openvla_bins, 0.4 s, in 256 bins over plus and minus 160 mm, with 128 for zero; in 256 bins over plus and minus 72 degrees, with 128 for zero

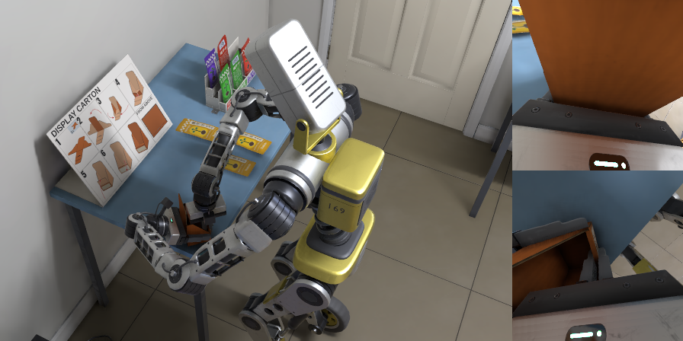R -150 177 1933, -2 66 75, 94 -24 23, 6. L -166 167 1930, 87 2 49, 33 71 -62, 84. Base. Camera 2363, 2 -66 -76

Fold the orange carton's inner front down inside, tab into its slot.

128 125 124 128 128 127 37 128 128 128 128 128 128 191 128 128 128
